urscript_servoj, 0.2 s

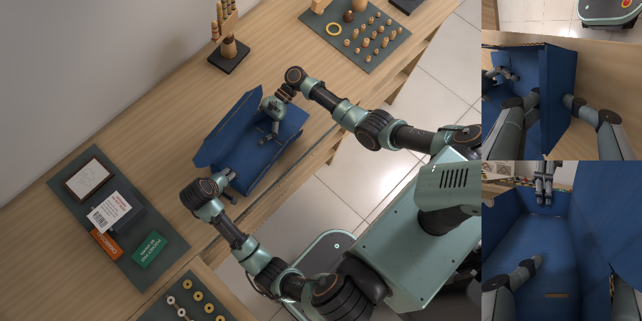R joints 38 2 43 66 -89 -21, 592 -43 21, -2 90 -43, 98 11 18, 59, tips 0 -37 145, 12 39 146, -12 38 147. L joints 20 4 93 39 -105 -71, 525 133 41, 7 -55 -83, -11 82 -56, 7, tips 0 10 142, 12 -14 144, -12 -14 145. Torso joints 682. Base. Camera 158 432 1402, 27 -26 -93, -71 -71 -1
servoj([0.6664, 0.0315, 0.7506, 1.1536, -1.5499, -0.3598]) # right
rq_move(136) # right
set_thumb([0.000, -0.037, 0.145]) # right
set_index([0.012, 0.039, 0.146]) # right
set_middle([-0.012, 0.038, 0.147]) # right
servoj([0.3447, 0.0716, 1.6233, 0.6788, -1.8277, -1.2367]) # left
rq_move(241) # left
set_thumb([0.000, 0.010, 0.142]) # left
set_index([0.012, -0.014, 0.144]) # left
set_middle([-0.012, -0.014, 0.145]) # left
set_torso([0.682])
set_base([0.000, 0.000, 0.0000])

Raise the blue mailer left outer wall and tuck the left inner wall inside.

servoj([0.6658, 0.0302, 0.7032, 1.1507, -1.5247, -0.4121]) # right
rq_move(132) # right
set_thumb([0.000, -0.040, 0.145]) # right
set_index([0.012, 0.038, 0.146]) # right
servoj([0.3491, 0.0673, 1.6100, 0.6781, -1.8187, -1.2424]) # left
rq_move(255) # left
set_thumb([0.000, -0.007, 0.133]) # left
set_index([0.012, -0.005, 0.142]) # left
set_middle([-0.012, -0.004, 0.141]) # left
set_torso([0.681])
set_base([0.000, 0.000, -0.0006])
